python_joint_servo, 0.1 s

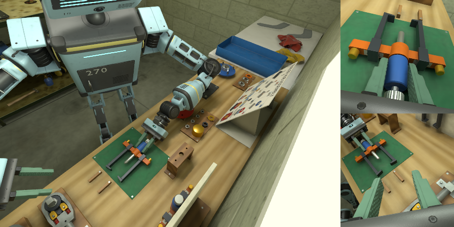R joints 91 52 -48 78 -61 82 -61, 581 -267 194, 9 81 -57, 99 -11 0, 45. L joints 87 46 -90 115 -137 18 21, 482 29 22, 38 -80 -45, -91 -42 -3, 30. Torso joints 419. Base. Camera 871 -70 701, -57 33 -75, 43 90 7
right.servo_j([1.593, 0.903, -0.842, 1.363, -1.061, 1.430, -1.070])
right.gripper.move(0.045)
left.servo_j([1.524, 0.810, -1.579, 2.016, -2.390, 0.317, 0.365])
left.gripper.move(0.030)
torso.move(0.419)
base.move(0.000, 0.000, 0.000)

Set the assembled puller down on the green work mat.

left.servo_j([1.525, 0.811, -1.585, 2.015, -2.386, 0.319, 0.362])
left.gripper.move(0.000)
